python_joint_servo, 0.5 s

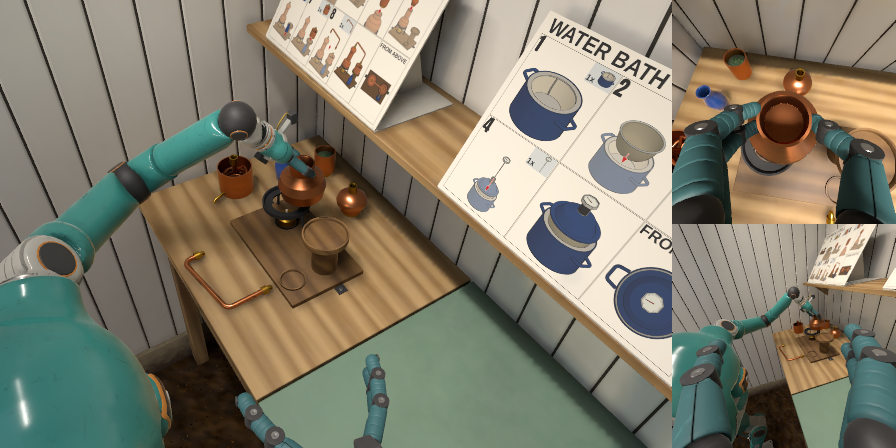R joints 49 60 51 129 -46 77 -87, 311 -221 415, 21 98 -6, 97 -22 -10, 126, tips 0 -75 146, 12 74 147, -12 74 147. L joints 72 65 -9 104 50 -97 127, 638 355 197, 64 8 -77, 11 -99 -1, 50, tips 0 35 145, 12 -33 147, -12 -33 147. Torso joints 377. Base. Camera 149 -467 966, 42 57 -71, 83 -55 5
right.servo_j([0.852, 1.049, 0.888, 2.251, -0.808, 1.346, -1.526])
right.gripper.move(0.126)
right.move_thumb(0.000, -0.075, 0.146)
right.move_index(0.012, 0.074, 0.147)
right.move_middle(-0.012, 0.074, 0.147)
left.servo_j([1.248, 1.129, -0.149, 1.812, 0.879, -1.701, 2.210])
left.gripper.move(0.050)
left.move_thumb(0.000, 0.035, 0.145)
left.move_index(0.012, -0.033, 0.147)
left.move_middle(-0.012, -0.033, 0.147)
torso.move(0.377)
base.move(0.000, 0.000, 0.000)

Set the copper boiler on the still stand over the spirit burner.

right.servo_j([0.852, 1.049, 0.889, 2.251, -0.808, 1.347, -1.525])
left.servo_j([1.152, 1.167, -0.088, 1.917, 0.867, -1.761, 2.323])
left.gripper.move(0.036)
left.move_thumb(0.000, 0.010, 0.138)
left.move_index(0.012, -0.013, 0.142)
left.move_middle(-0.012, -0.012, 0.142)
